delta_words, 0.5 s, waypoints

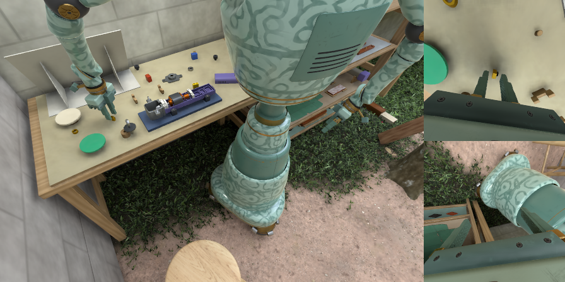R 556 764 723, -46 89 -5, -55 -32 -77, 110. L -424 601 643, 0 100 0, 26 0 96, 26. Base. Camera 1408, -1 77 64, 100 1 0

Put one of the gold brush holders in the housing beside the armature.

R right 0 L down 5 tipaway 0
